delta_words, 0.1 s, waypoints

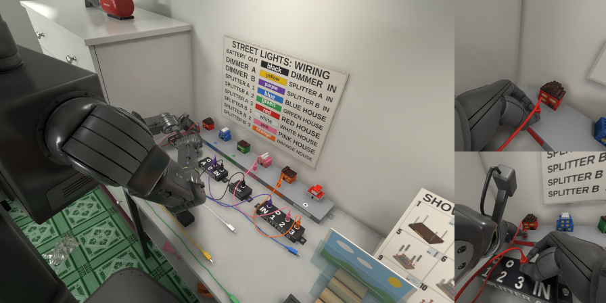R -145 657 895, -52 66 54, 72 0 69, 1, tips 16 31 104, 14 51 105, 5 38 53, -9 36 47, -19 35 43. L -114 660 1003, 72 67 18, 24 1 -97, 1, tips 15 -30 104, 14 -48 105, 6 -37 55, -9 -36 48, -18 -34 44. Base. Camera 701, 3 62 79, 100 -5 0

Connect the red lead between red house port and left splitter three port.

R right 0 tipaway 0 open 1t500499500i500502500m500499502r500500500l501499502 L right 0 tipnear 1 open 11t498509500i498491500m500501507r500501503l500501506 B500500500
